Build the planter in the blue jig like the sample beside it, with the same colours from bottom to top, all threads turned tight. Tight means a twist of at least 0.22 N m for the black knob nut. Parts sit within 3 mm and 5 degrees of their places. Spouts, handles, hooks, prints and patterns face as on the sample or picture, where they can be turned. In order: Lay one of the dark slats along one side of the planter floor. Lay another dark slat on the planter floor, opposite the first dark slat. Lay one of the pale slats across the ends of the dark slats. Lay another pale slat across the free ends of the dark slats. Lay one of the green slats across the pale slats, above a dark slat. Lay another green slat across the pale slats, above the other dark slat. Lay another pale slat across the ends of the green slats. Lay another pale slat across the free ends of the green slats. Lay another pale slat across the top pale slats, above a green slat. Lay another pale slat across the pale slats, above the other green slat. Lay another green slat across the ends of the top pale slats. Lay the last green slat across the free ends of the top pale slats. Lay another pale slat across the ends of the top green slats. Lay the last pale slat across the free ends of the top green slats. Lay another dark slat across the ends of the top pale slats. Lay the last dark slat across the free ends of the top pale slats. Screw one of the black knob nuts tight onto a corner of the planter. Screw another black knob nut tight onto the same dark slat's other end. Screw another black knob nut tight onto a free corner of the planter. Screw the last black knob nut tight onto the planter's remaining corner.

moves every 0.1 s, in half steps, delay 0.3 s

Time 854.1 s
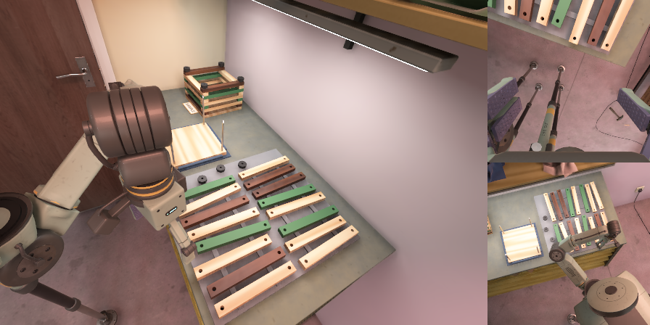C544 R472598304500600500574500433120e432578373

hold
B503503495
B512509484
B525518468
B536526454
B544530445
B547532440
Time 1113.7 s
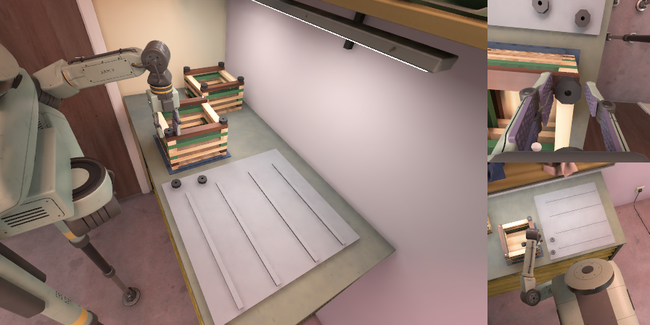C544 R444621413500600500429500429043e360588397

R500500500500396500500e500500500
R500500500500394500500e500500500
R500500500500392500500e501504503
R500500500500394500500e502502501
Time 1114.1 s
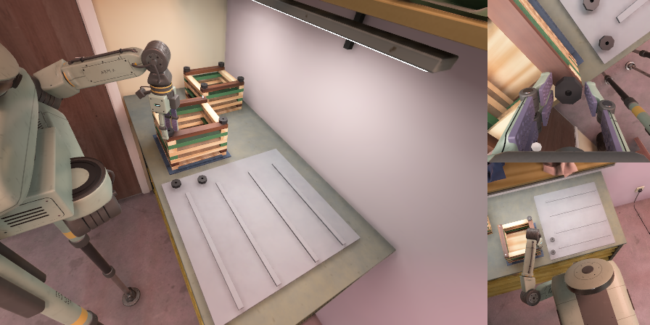C544 R444621413500600500500500400043e360588397

R500500500500396500500e500500500
R500500500500392500500e500500500
R500500500500394500500e501502503
R500500500500394500500e499496497
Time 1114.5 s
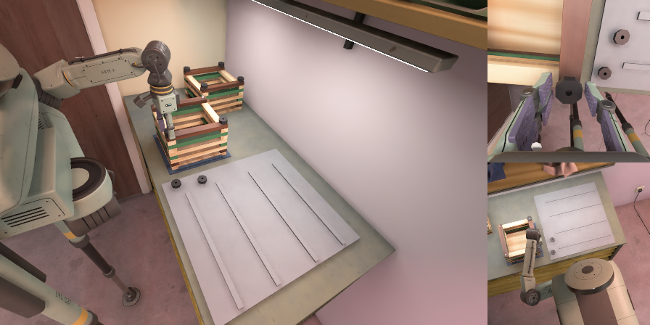C544 R444621413500600500571500430043e360588397

R500500500500394500500e499492494
R500500500500398500500e499496497
R500500500500416500500e501504503
R500500500500434500479e501504503
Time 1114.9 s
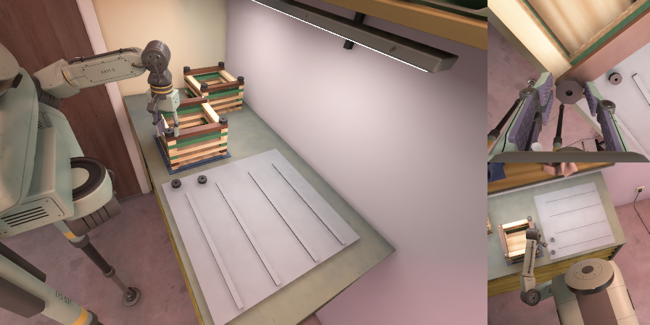C544 R444621413500600500600500502043e360588396

R500500500500458500500
R500500500500480500500
hold
hold
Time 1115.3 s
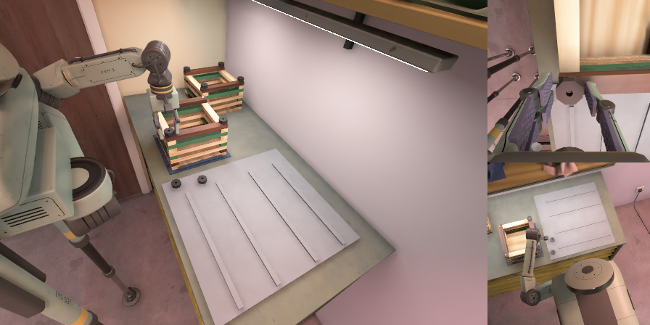C544 R444621413500600500587500549037e360588396

hold
hold
R500500500500524500500
R500500500500550500500
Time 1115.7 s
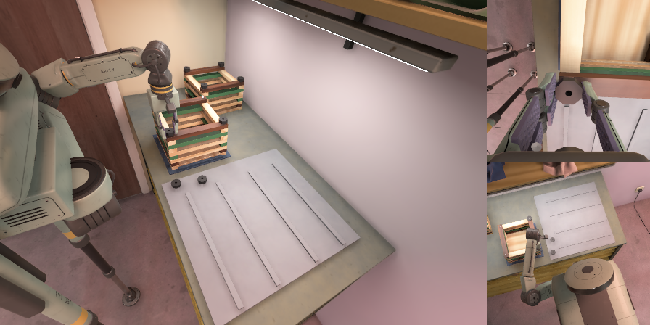C544 R444621413500600500585500552032e360587396

R500500500500576500500e504518512
R500500500500594500500e498500499
R498500499500600500500e498500499
R498500499500604500500e500500500
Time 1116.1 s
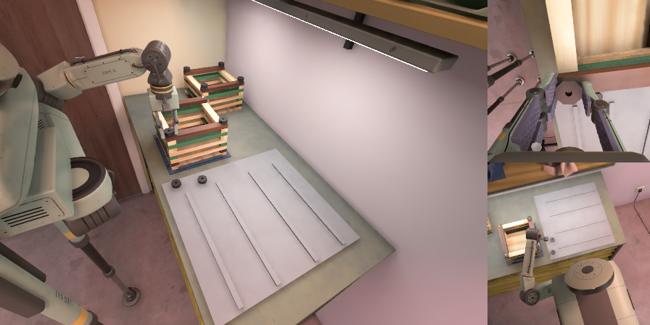C544 R444621413500600500598500521032e361591399

R498500499500604500500e498496496
R498500499500604500500e501504503
R498500499500604500500e501508506
R498500499500604500500e500500500
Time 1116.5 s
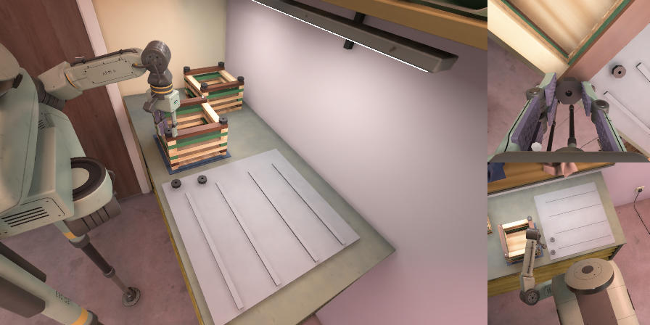C544 R445621413500600500586500448032e360590398

R498500499500604500500e499494494
R498500499500602500500e499498497
R498500499500604500500e500500500
R498500499500604500500e499496497
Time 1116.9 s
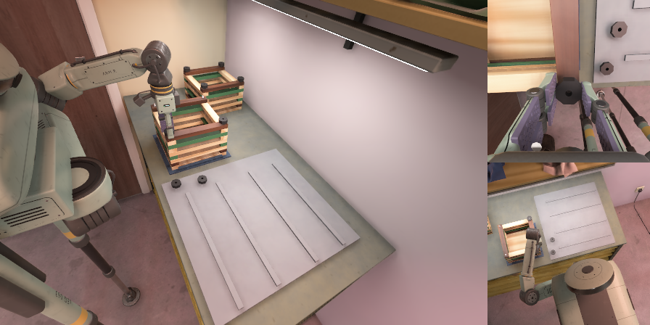C544 R445621413500600500526500403032e361591399

R498500499500602500500e501506503
R498500499500602500500e501510506
R498500499500604500500e500500500
R500500500500604500500e499492494
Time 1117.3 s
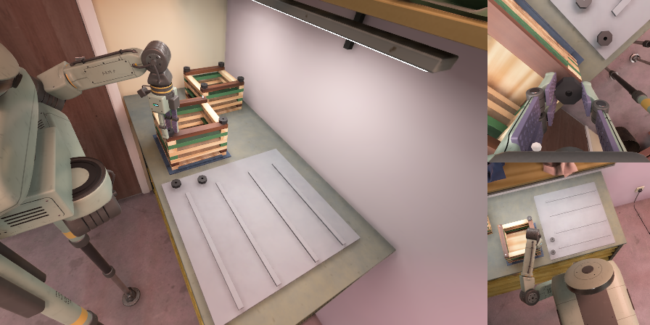C544 R445621413500600500453500412032e361591399

R500500500500596500500e500500500
R500500500500590500500e499496497
R500500500500586500500e502506504
R500500500500580500500e500500500
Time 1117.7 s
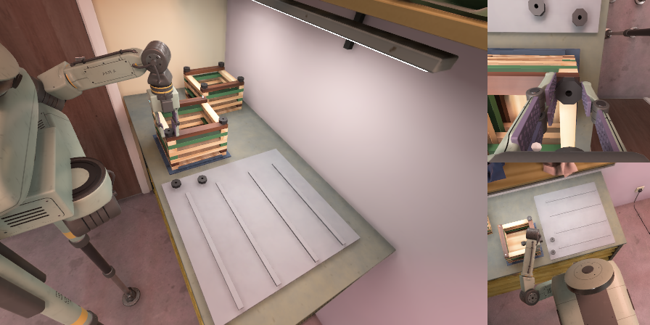C544 R445621413500600500406500467032e361591399

R500500500500576500500e501502503
R500500500500572500500e499496497
R500500500500564500500e503502502
R500500500500554500500e500502500
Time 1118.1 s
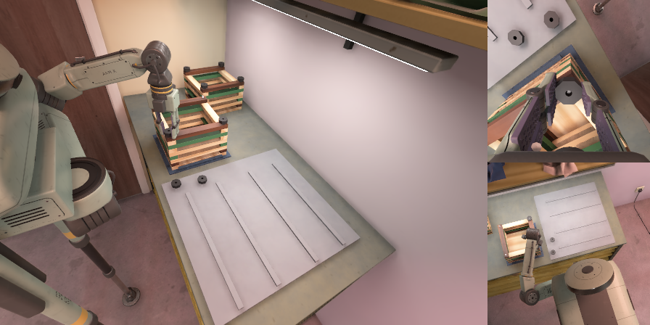C544 R444621413500600500403500525032e361591399

R500500500500534500500
hold
hold
R500500500500502500513
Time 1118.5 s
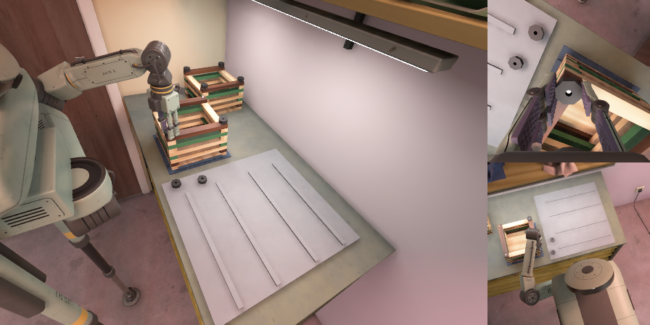C544 R444621413500600500418500558032e361591399

hold
hold
hold
hold
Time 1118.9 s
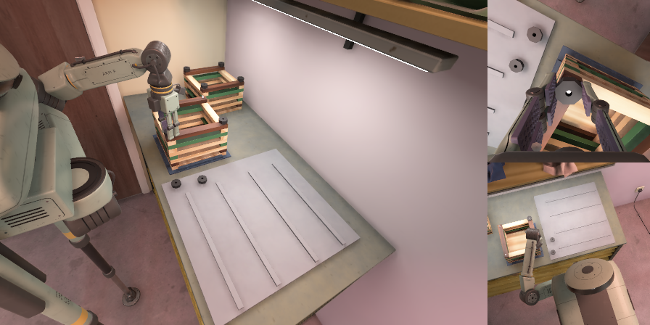C544 R444621413500600500419500558037e361591399

hold
hold
Re503512509
Re509530523
Re513540528
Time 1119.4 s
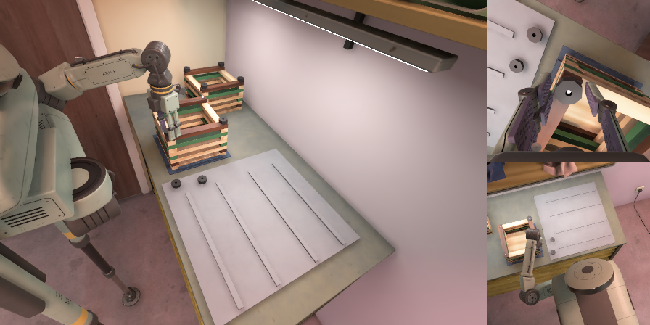C544 R444621413500600500419500559045e361591399

R500496500
R500484500
R501470496500494500500e499462483
R503460488500482500500e498440470
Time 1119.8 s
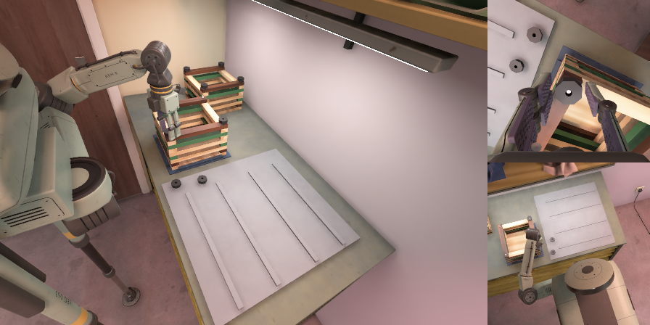C544 R445621413500600500419500559045e363597403

R507464471500458500500e502448475
R514480454500432500500e507474493
R517498446500418500500e509494504
R515508445500410500500e510500507
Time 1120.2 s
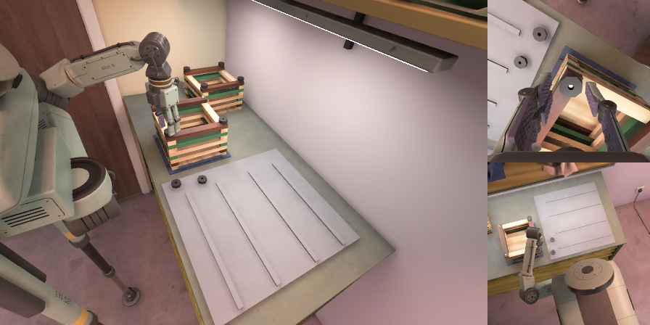C544 R445614410500600500411500545045e363588399

R513516451498410499500e507502504
R512524457498408499500e503500502
R511534466498410499500e498500499
R508544474500406500500e493498496
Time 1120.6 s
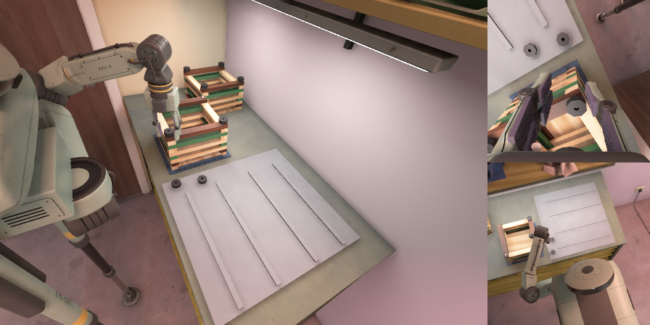C544 R449615399500600501401500483045e364587399

R505552482500408500500e492502494
R504558486498408499500e493516503
R503562488498408499500e491510496
R502562489500408500500e491510499
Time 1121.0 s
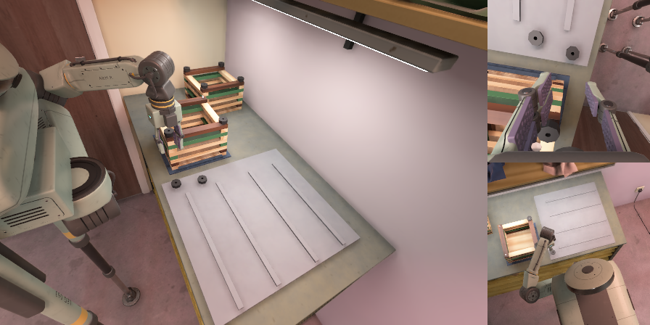C544 R450624393500600501433501425045e363587399

R502560489500410500500e492500494
R505562489500410500500e495508504
R502558489500416500500e498524513
R503546492501430498500e500528514
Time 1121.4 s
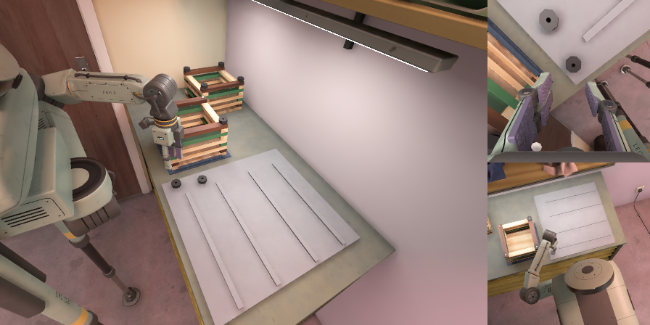C544 R451637390500600500495500400045e362588398

R502534494501446498500
R501522496500466500500
R499512497500480500500
hold
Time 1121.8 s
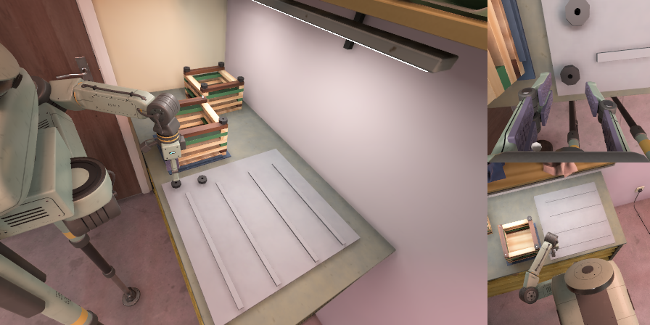C544 R452648389500600500546500411045e362592400

hold
hold
R500506500
R500514500
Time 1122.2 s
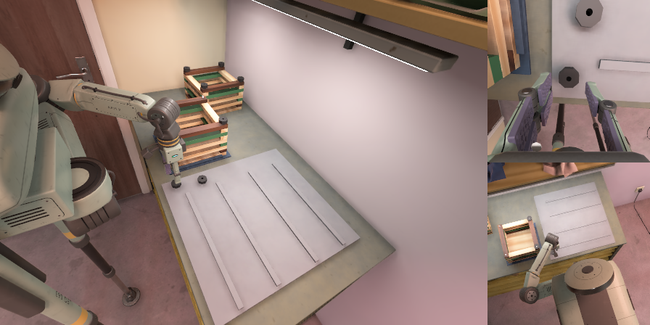C544 R452649388500600500553500416045e362591400

R500524500
R502532501
R500538500
R500538500
R500528500e501506503
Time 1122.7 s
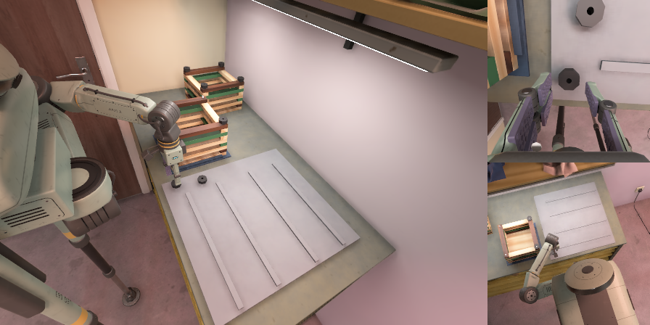C544 R452653388500600500553500415045e362593401

R500516500e502502501
R500508500
hold
hold
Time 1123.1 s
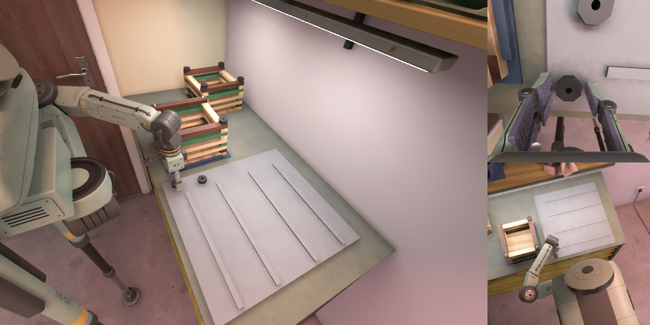C544 R452660388500600500553500415045e362595402

R500498500500500500477
R500500500
hold
hold
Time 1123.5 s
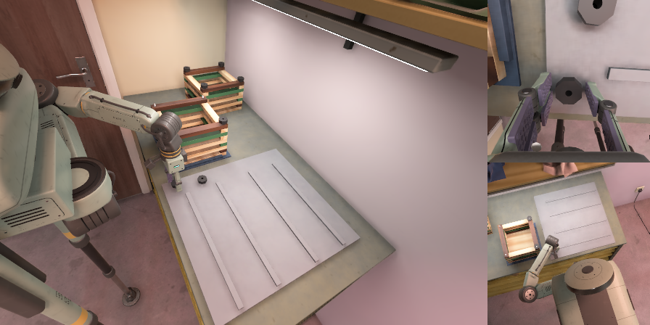C544 R452661388500600500553500415045e362595402

hold
hold
hold
hold
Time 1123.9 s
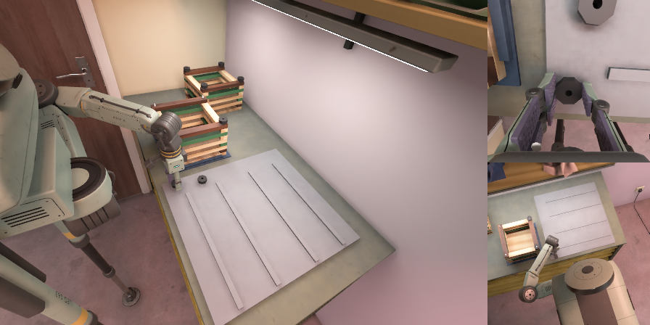C544 R452661388500600500553500415033e362595402

hold
hold
R500490500
R500478500
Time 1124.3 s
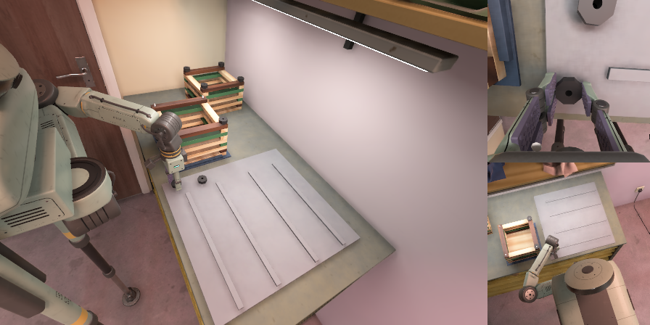C544 R452661388500600500553500415032e362595402

R498456503500490500500
R496436507500476500500e493486488
R492414512498454499500e492482483
R492398516500434500500e494476484
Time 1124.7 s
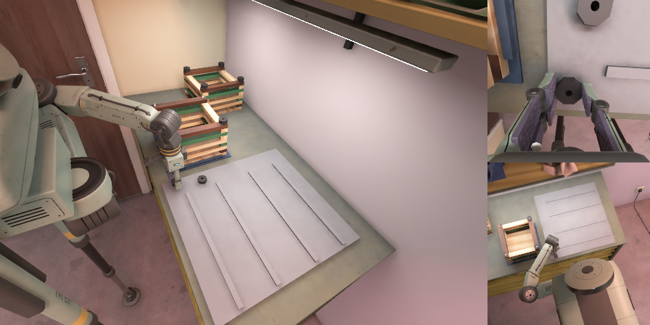C544 R452656389500600501556500417032e362593401

R491390518499424502500e502476489
R488390521499420502500e506480494
R484396528499418502500e509490501
R477404538500414500500e504490498
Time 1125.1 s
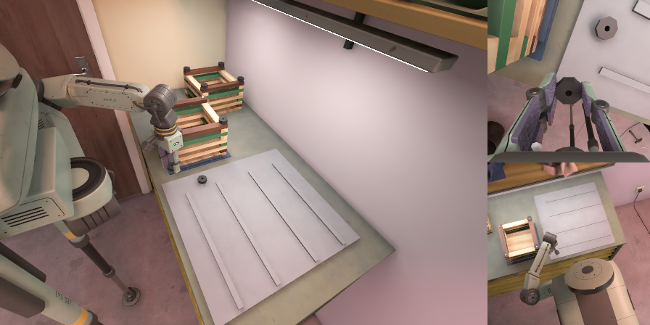C544 R450635392500600500586500448032e361589398

R466432559500412500500e491498492
R454464580499414502500e478506486
R447488594499416502500e472506477
R442500601502418501500e474506478
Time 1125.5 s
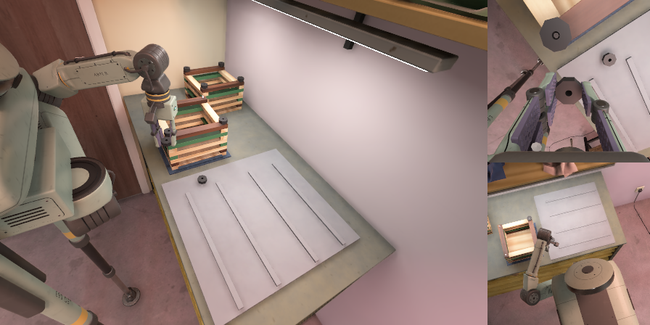C544 R445615400501600500600499508032e360587397

R442504598503422502500e479504481
R442504601502422501500e485506490
R443504599502422501500e491502492
R441504600502422501500e497504498
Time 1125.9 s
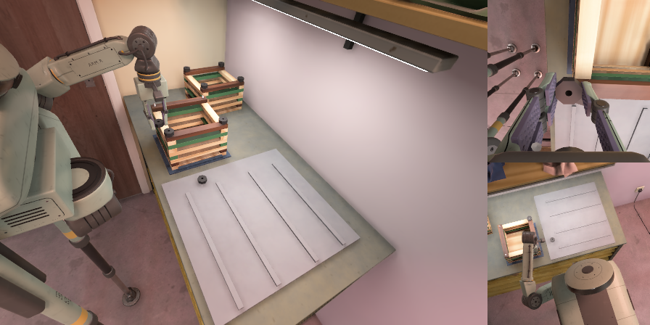C544 R433614421500600499577500564032e355589392

R442504598503424502500
R446504596503424502500e508500510
R453504584503434502500e511502512
R462504568502446501500e512498511
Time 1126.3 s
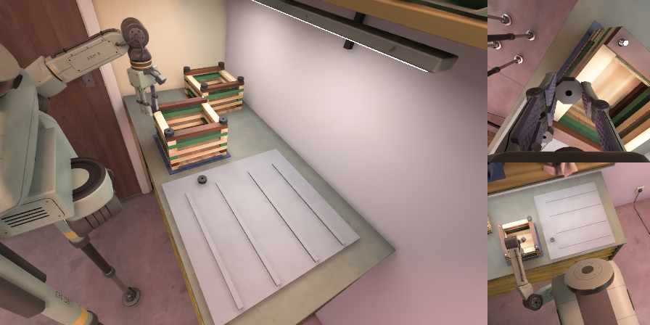C544 R421615442501600499531501595032e354590392

R472502549502462501500
R483500529502478501500
R493502514502490501500
hold
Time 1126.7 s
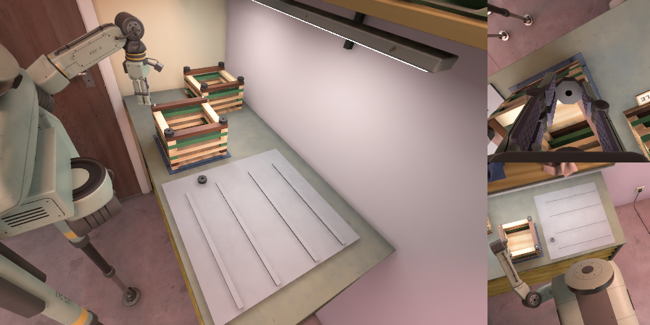C544 R412615457500600499490501600032e357589395

hold
hold
R503500499500498500500
R504500501500496500500
R509500501500494500500
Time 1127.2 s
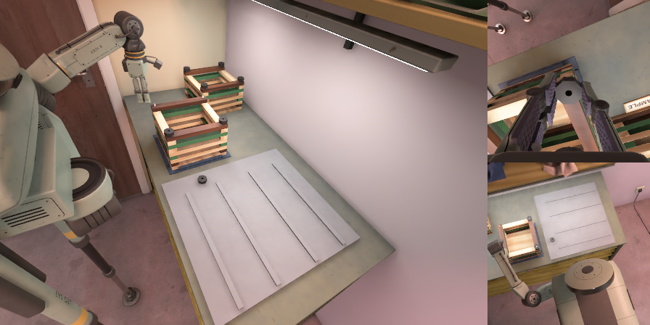C544 R411615458500600500486500599032e357589395

R513500502500490500500
R518500502500486500500
R519500503500484500500e509504511
R519500503500484500500e511506512
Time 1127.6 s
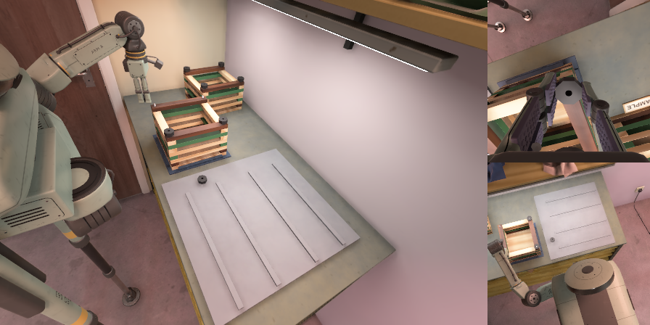C544 R413615459500600500482500598032e358589395

R518500502500484500500
R516502501500486500500
R513504502501488498500
R509510501
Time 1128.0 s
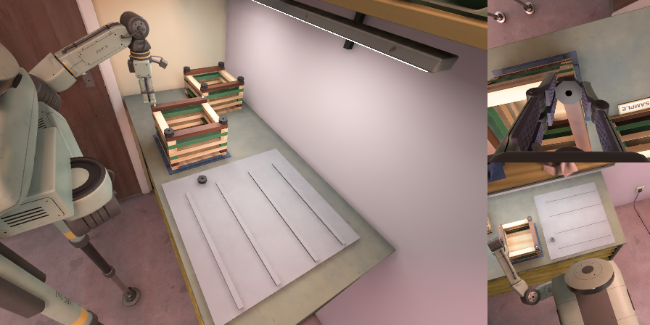C544 R417615459500600500471500596032e361589398

R504514501500498500500
R500516500e497498498
R500516500e496492492
R500512500e497492493
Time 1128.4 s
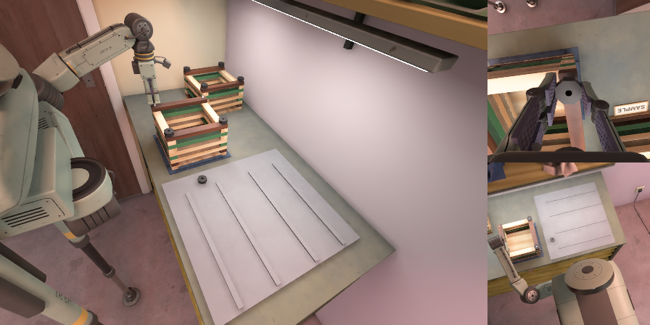C544 R419617459500600500464500593032e361590398

R499510502e497502498
hold
R500502500
hold
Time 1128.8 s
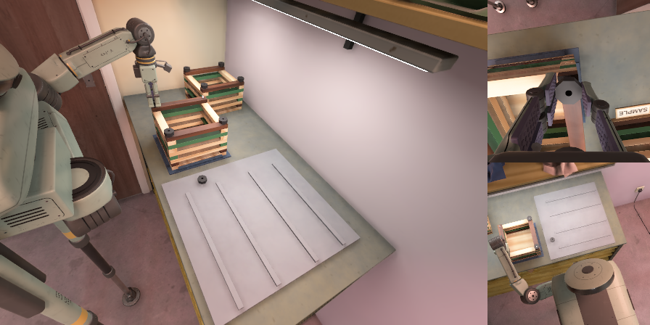C544 R419620459500600500464500593032e360589397

hold
R500502500500524500500
R500502500500552500500
R500502500500578500500e499520509
R500502500500596500500e499506502
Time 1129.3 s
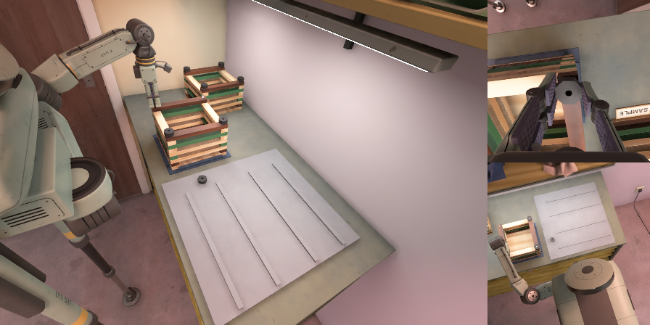C544 R419620459500600500470500595032e360589398

R500502500500606500500e498498499
R500504500500606500500
R500504500500608500500e500500500
R500504500500606500500e499494494
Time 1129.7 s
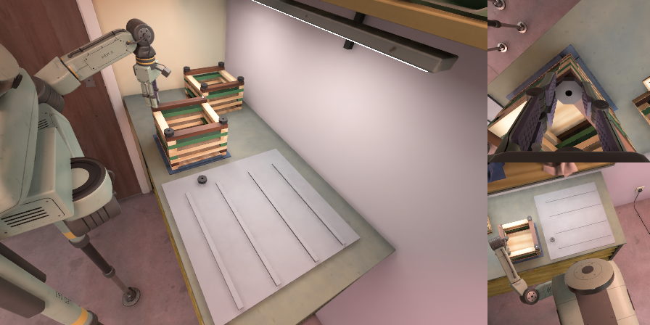C544 R419620459500600500535500594032e360591399

R500504500500606500500e498502499
R500504500500606500500e498500499
R500502500500606500500e499504502
R500502500500608500500e498500499
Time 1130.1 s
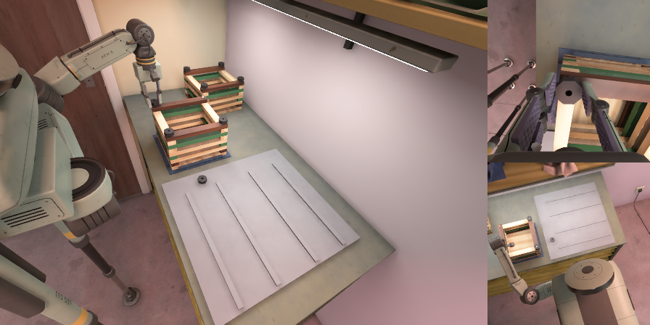C544 R419620459500600500591500541032e360592399

R500502500500606500500e499496497
R500502500500606500500
R500502500500606500500e498500499
R500504500500606500500e498496496
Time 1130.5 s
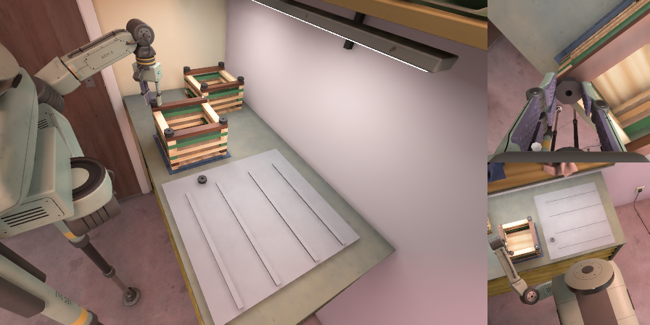C544 R419620459500600500593500464032e360591399

R500504500500608500500e500500500
R500504500500608500500e498500499
R500502500500608500500e499504502
R500502500500606500500e500500500
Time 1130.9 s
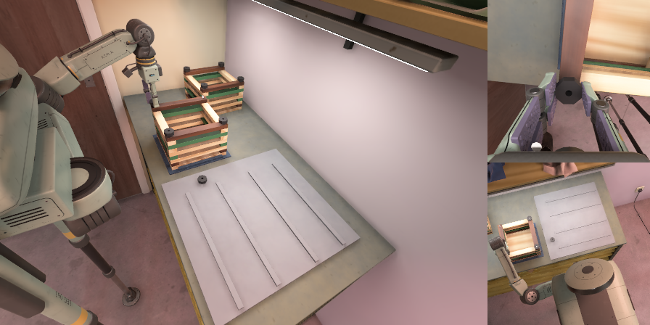C544 R419620459500600500541500409032e360592399

R500502500500606500500e498500499
R500502500500608500500e499508504
R500502500500608500500e500498500
R500502500500608500500e499498497
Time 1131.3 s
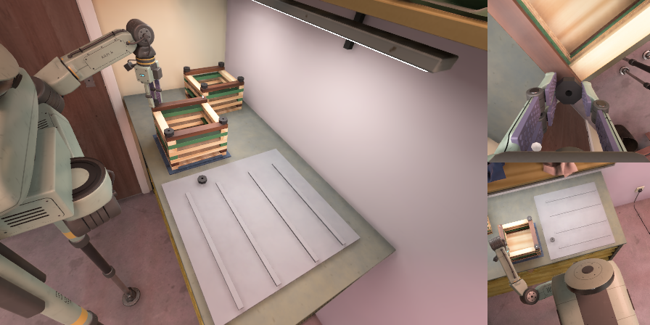C544 R419620459500600500464500407032e360591399

R500502500500608500500e501506503
R500504500500606500500e500500500
R500504500500606500500e498500499
R500504500500604500500
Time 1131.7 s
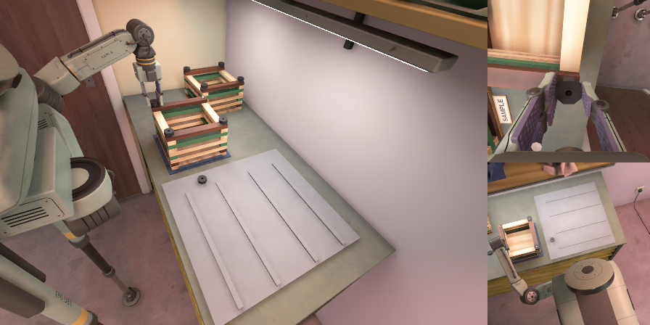C544 R419620459500600500408500461032e360592399

R500502500500588500500e501520510
R500502500500566500511
R500502500500540500500e499504502
R500502500500520500500e499492497
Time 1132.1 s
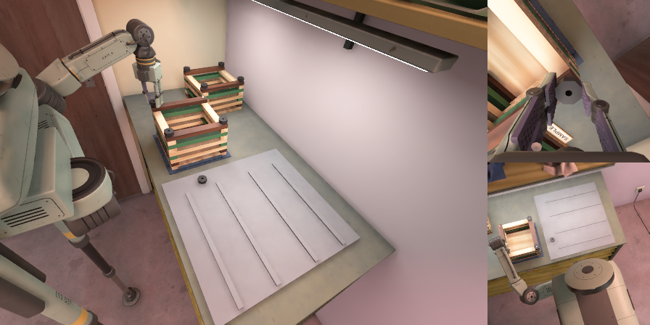C544 R419620459500600500405500532032e360594400

hold
hold
hold
hold
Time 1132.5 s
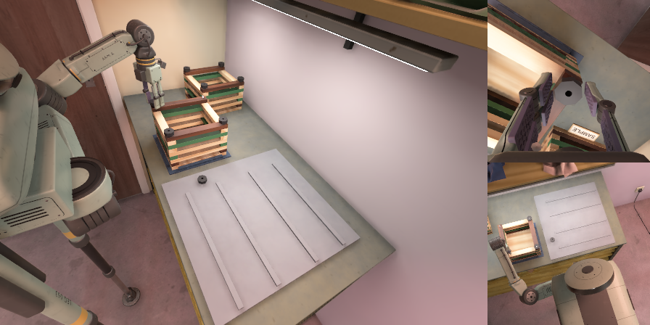C544 R419621459500600500413500550043e360594400

hold
R500500500500476500500
R500500500500448500500e500486493
R500500500500422500500
R500500500500404500500e500474486
R500500500500396500500
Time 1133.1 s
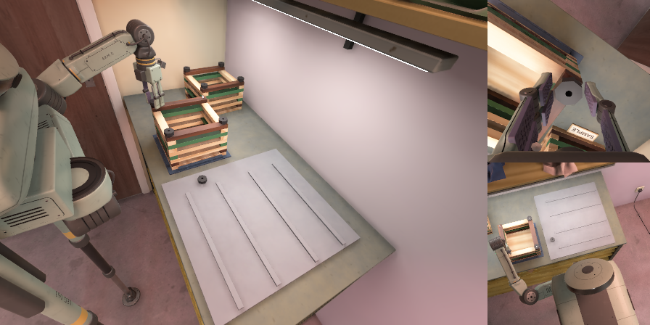C544 R419621459500600500408500539043e360592399

R500500500500394500500e499494497
R500500500500394500500e499508504
R500500500500394500500
R500500500500396500500e500500500
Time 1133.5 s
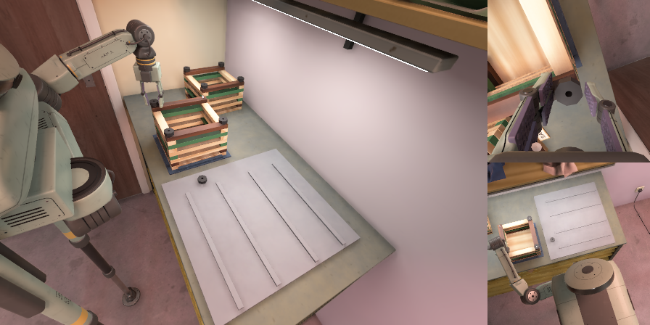C544 R419621459500600500405500470043e360589397

R500498500500394500500
R500500500500392500500e501504503
R500500500500392500500
R500502500500394500500e500500500
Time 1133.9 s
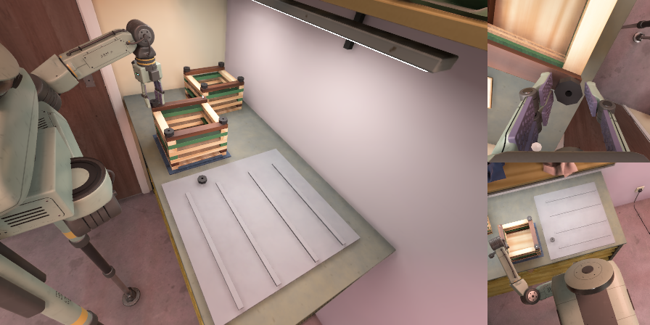C544 R419621459500600500453500412043e360589397

R500500500500394500500e500500500
R500500500500394500500e501504503
R500500500500394500500e501504503
R500500500500392500500
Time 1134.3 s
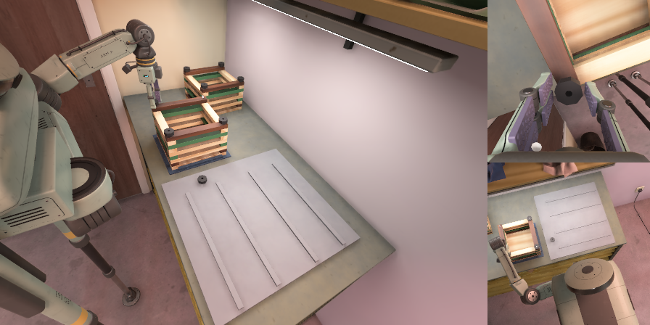C544 R419621459500600500531500405043e360589397

R500500500500394500500e501496498
R500498500500394500500e500502500
R500500500500394500500e499504502
R500500500500396500500e499504502
